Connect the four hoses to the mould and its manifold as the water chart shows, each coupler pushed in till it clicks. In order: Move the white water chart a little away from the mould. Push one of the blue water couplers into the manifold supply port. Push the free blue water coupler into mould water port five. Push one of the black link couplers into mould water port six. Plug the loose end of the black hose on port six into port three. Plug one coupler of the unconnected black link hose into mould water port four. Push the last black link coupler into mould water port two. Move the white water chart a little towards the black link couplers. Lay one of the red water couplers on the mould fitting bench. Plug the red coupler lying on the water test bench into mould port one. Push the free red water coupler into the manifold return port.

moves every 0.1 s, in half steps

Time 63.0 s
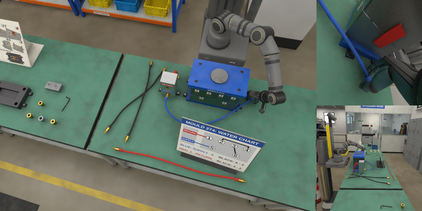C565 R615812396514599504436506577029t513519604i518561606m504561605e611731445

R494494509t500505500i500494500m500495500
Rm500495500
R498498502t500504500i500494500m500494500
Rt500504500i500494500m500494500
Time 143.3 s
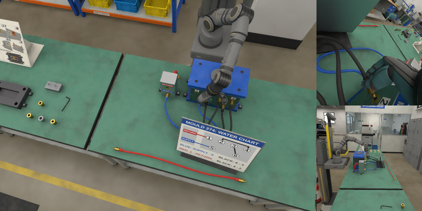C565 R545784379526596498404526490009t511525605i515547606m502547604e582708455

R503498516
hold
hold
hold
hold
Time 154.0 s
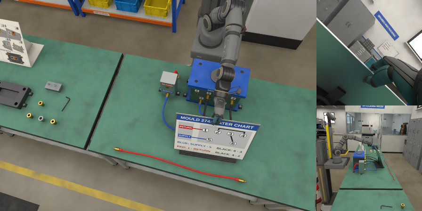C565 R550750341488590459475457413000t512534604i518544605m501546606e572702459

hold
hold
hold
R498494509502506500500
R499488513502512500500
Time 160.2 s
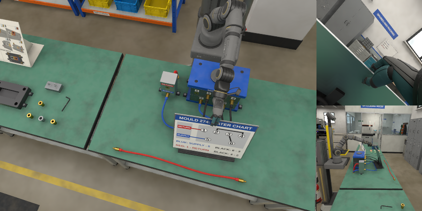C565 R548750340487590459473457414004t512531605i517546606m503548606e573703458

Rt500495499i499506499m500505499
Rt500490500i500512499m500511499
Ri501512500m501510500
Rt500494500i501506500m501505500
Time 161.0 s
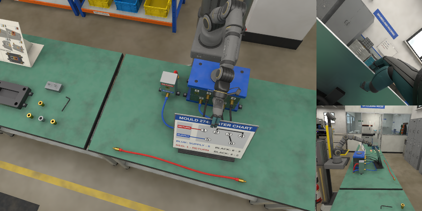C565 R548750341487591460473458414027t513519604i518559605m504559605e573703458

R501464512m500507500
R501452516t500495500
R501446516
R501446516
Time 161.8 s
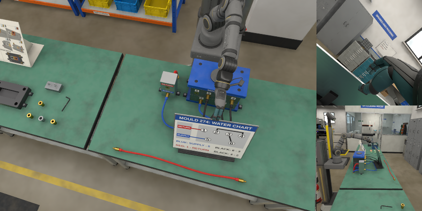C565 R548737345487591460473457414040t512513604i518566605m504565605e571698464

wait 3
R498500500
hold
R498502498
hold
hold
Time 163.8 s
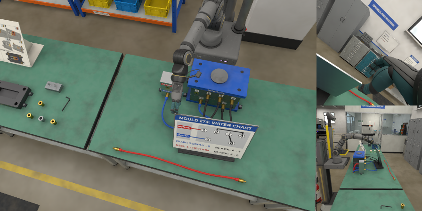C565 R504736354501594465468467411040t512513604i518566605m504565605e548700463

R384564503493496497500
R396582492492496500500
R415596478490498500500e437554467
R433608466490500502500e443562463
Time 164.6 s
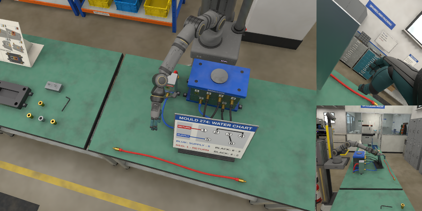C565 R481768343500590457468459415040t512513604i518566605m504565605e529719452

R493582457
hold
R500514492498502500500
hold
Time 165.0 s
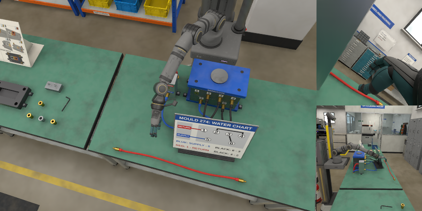C565 R480776339499589455466457416040t512513604i518566605m504565605e526727448

hold
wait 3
R502498500
hold
hold
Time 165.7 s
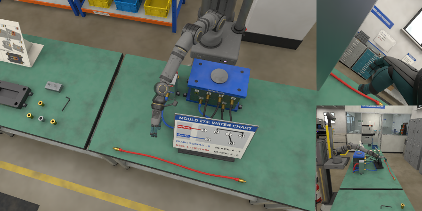C565 R481776339499589455466457416040t512513604i518566605m504565605e526727448

R500498500
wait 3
B500497500
B500487500
B501474500
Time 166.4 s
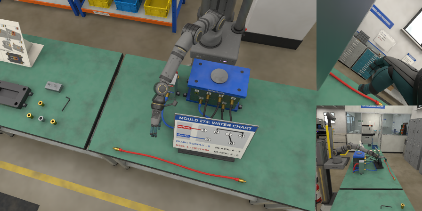C565 R480776339499589455466457416040t512513604i518566605m504565605e524727449

B502461501
B503450501
B503441501
B504437500
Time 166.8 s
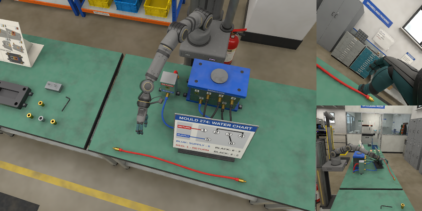C565 R460776343499589455466457416040t512513604i518566605m504565605e505727453

B504436501
B503439501
B503445501
B503453500
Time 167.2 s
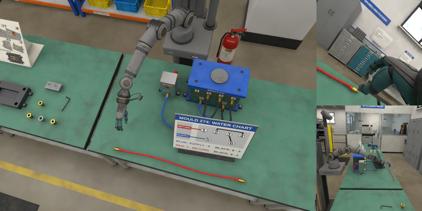C565 R435776349499589455466457416040t512513604i518566605m504565605e480727458

B502465500
B501478500
hold
hold
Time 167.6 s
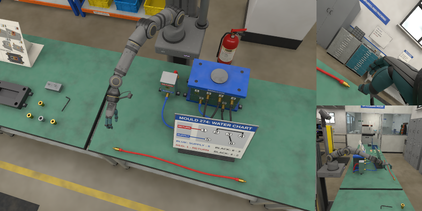C565 R425776351499589455466457416040t512513604i518566605m504565605e470727460

hold
hold
hold
hold
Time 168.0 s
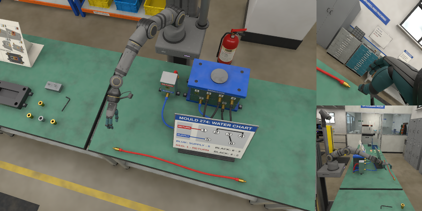C565 R425776351499589455466457416040t512513604i518566605m504565605e470727460

hold
R500502500
R500512500e500514500
R500530500e500530500
R500548500e498546500
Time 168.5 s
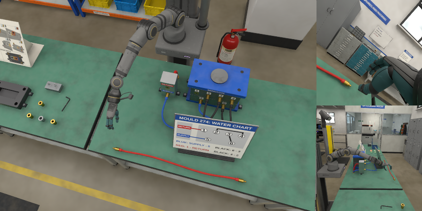C565 R425779351499589455466457416040t512513604i518566605m504565605e470729460

R500558500e498554500
R498558500e498556500
R498548502e502552500
R500530500e504538501
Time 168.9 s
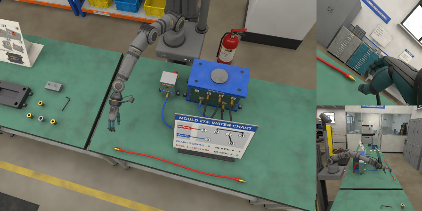C565 R425788351499589455466457416040t512513604i518566605m504565605e470738460

hold
hold
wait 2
Rt501500500i500502501
Rt516508500i502515500m500508502
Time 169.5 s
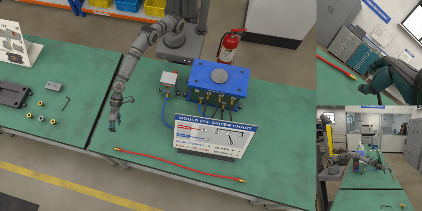C565 R425789351499589455466457416041t513513605i518568605m504566605e470741460

Rt537527492i505532494m500530501
Rt543545479i509544481m501552489
Rt528552469i509537478m501553478
Rt510538474i506524481m501534479
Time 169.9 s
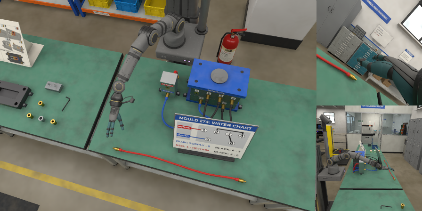C565 R425789351499589455466457416045t561560582i527614587m504622593e470741460

Rt499520486i503512487m501516484
Rt497507496
Rt498503499m500503496
R507510494i500499502m500499501
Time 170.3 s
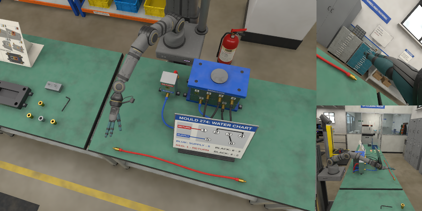C565 R425789351499589455466457416039t558573574i528621581m505630585e470741460

R526538476498500500500t499501499i499494506m500494507
R546566457498502500500i499493507m500492508
R558586447496502501500i499491508m500493506
R563592441496502501500i498487510m500492506
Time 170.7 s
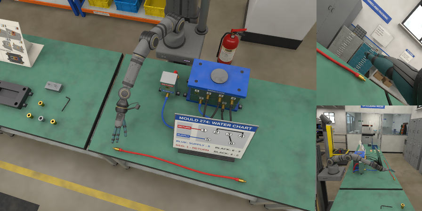C565 R432799344499589454466456417029t557574573i527612590m505621594e471746457

R559592442494502501500i498484510m500484510
R552588446494502501500i500497502m500496503
R535580452492502502500t499501500i499491504m500489507
R519568463492502502500t497502499i498484506m500480509
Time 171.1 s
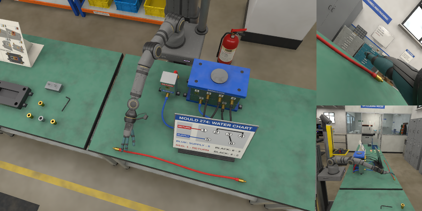C565 R440814335498587451465453419017t557574573i526599598m505609602e474760451

R507558476t496503499i497479507m500475509
R501546487t501499500i500502499m500500499
R503528495m500510496
R504520499500500500500i502512496m500510496
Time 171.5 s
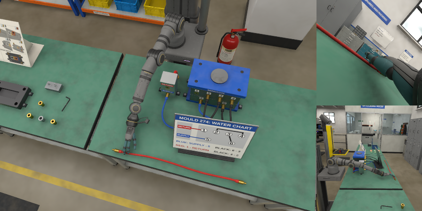C565 R441820333497586449465451420014t557574572i524595599m505606603e478773449

Ri501507497m499503499
Ri501504498
Ri501503499m499498501
R498502502i501499500m499496502
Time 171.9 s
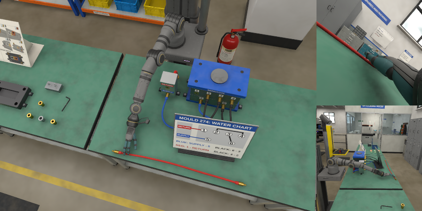C565 R441821333496586449465451420018t557574573i526601597m505609602e478774449

Ri500497501m499495503
Rm499494503
Rm498493503
Rm498493503
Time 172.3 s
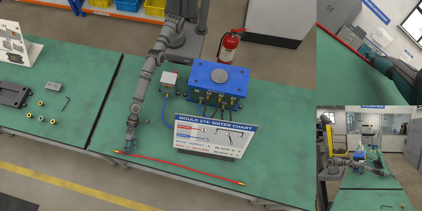C565 R441821333496586449466451420016t557574573i526598598m505608602e478774449

Rm498492504
hold
Rm499492504
Rm499491504
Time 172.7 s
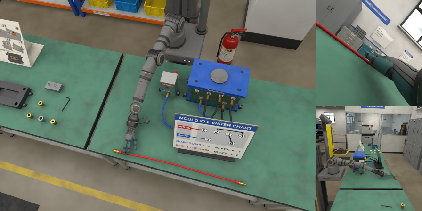C565 R441820333496586449466451420016t557574573i525598598m505607603e478774449

R500504502502500498500
R502502502499504486500m498490504
R506500501496508470500
R510498500495512458500
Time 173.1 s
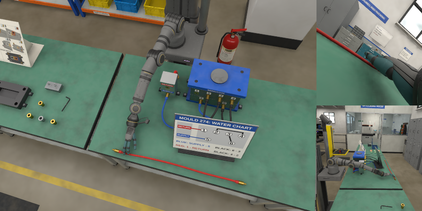C565 R442820332502585447459452422015t557574573i525598598m504605603e478774449

R511498502494512454500m499490504
R511496506499512455500
R512494510504510460500
R515490523511508467500m499489505
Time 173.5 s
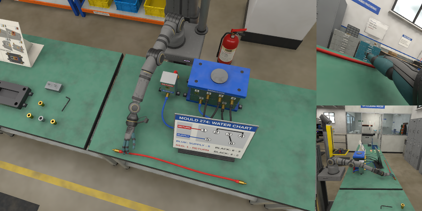C565 R444818333518581445445462426015t557574573i525598598m505605603e477772449

R516488535519504475500
R512492536519502486500
R505498525
hold
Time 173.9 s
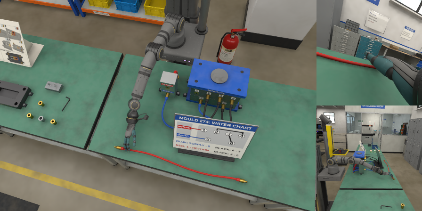C565 R446816337523584451441472424014t557574573i525598598m506603605e477761449

hold
Rm497491503
hold
Rm497492503
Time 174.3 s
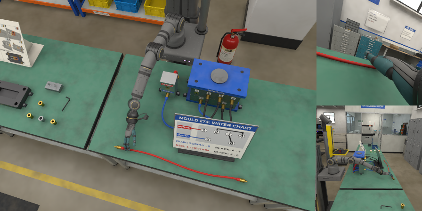C565 R446816337523584451441472424014t557574573i525598598m506603605e477760449

hold
hold
R509502525514496499500m496493502
R516496546525494501500
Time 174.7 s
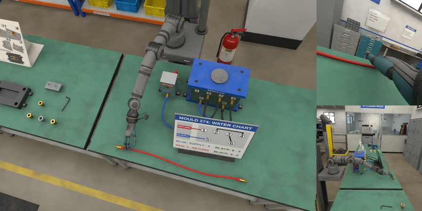C565 R446816338524585454442474423014t557574573i525598598m505604604e478759449

R524492566531492503500
R529490578534492505500
R535490587533492503500m498493503
R541490594531492502500m499495503
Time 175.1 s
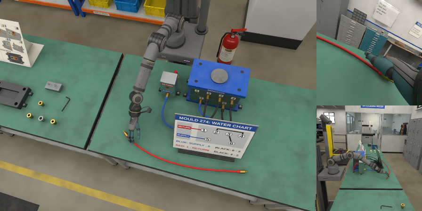C565 R451814351522593469446486417013t557574573i525598598m503601605e482744452

R545490597529492500500
R547492596529492500500m500497502
R546488592527492500500
R544482581525492503500m500497501e555442527
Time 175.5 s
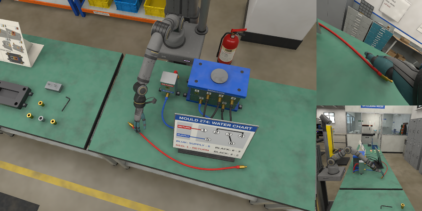C565 R459812366522596483450497413013t557574573i525598598m503602606e488730458

R526460544520490508500m500497501
R505440505516488517500m501499500
R488434482514492528500m501503499
R483444477514496538500m501504498
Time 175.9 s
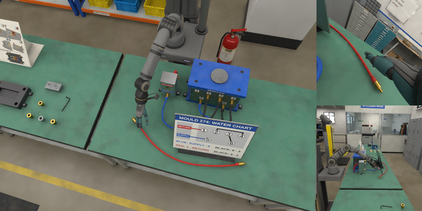C565 R460804368513599493455500411013t557574573i525598598m504601606e496726459

R481454479514502544500
R482458481512504548500
R482458481510504549500
R482460481510504547500m500501500
